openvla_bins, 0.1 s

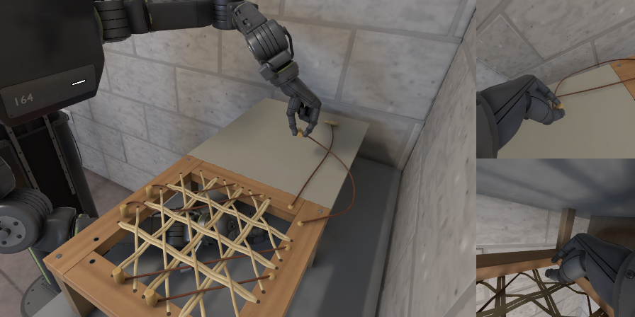R 50 135 523, 55 -29 -78, 83 23 50, 6, tips 13 26 105, 13 53 106, 5 36 62, -8 34 55, -18 33 50. L 138 -60 638, -8 90 44, -99 -13 9, 2, tips 13 -29 104, 13 -50 105, 5 -38 52, -8 -35 47, -18 -35 43. Base. Camera 1261, 3 -83 -56

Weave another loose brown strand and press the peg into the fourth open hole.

128 128 128 128 128 128 20 128 128 128 128 128 128 128 128 128 128 128 128 128 128 128 121 133 120 123 135 138 0 128 128 128 128 128 128 128 128 128 128 128 128 128 128 128 128 128 128
